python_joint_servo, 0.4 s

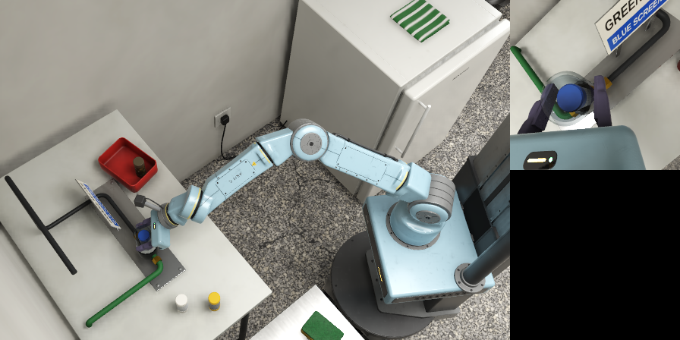R joints 24 64 53 67 94 -36 68, 859 -14 112, 79 -1 -61, -2 -100 0, 53. Torso joints 460. Base. Camera 707 642 1583, -11 -48 -87, -99 13 5
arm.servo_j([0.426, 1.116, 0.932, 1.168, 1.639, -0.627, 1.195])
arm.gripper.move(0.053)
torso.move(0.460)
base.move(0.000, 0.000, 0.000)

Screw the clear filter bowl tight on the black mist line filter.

arm.servo_j([0.231, 1.062, 0.712, 1.113, 1.734, -0.979, 1.747])
arm.gripper.move(0.044)
